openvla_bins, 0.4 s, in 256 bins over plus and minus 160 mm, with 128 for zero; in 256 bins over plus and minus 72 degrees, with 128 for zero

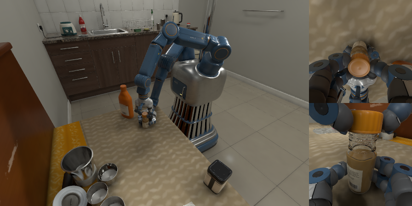R -58 127 944, -23 64 -73, -97 -12 19, 36, tips 0 -30 115, 15 28 117, -15 29 117. L -63 64 891, 1 83 55, -99 -9 14, 29, tips 0 26 115, 15 -25 117, -16 -24 116. Camera 681, -1 -82 -57

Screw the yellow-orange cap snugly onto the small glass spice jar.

128 128 128 128 128 128 49 128 128 128 128 128 128 128 128 128 129 127 129 128 128 128 31 128 128 128 128 128 128 128 128 128
